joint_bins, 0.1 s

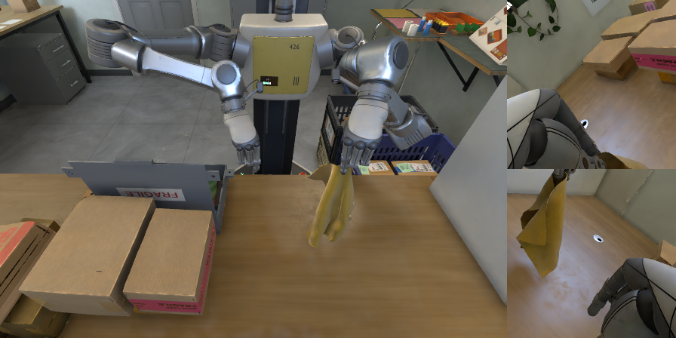R joints 92 67 -89 138 54 -61 87, 555 -97 191, -2 9 -100, 95 31 0, 24, tips 14 23 134, 17 79 136, 7 47 80, -11 44 71. L joints 61 33 -25 114 46 -106 41, 671 117 283, 8 -3 -100, -94 32 -9, 0, tips 17 -42 135, 18 -56 136, 7 -49 67, -11 -46 60. Torso joints 598. Base. Camera 1099 -71 682, -72 -3 -69, -3 100 -1

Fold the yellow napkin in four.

128 128 128 128 128 128 128 59 128 128 128 128 128 128 128 128 128 128 128 128 128 128 128 128 128 128 128 1 128 128 128 128 128 128 128 128 128 128 128 128 128 128 128 128
